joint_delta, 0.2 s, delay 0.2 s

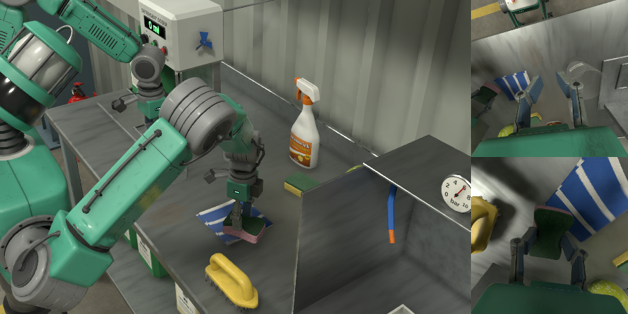R joints 134 5 30 98 -35 -47 102, 507 -138 83, 0 0 -100, 85 53 0, 44. L joints 158 4 29 113 -18 -51 38, 412 141 202, -1 0 -100, -2 100 0, 26. Torso joints 279. Base. Camera -67 -1011 950, 45 71 -55, 84 -54 0

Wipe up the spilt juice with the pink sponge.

R487516445446539487576499 L393401537386514523543500 B500500500
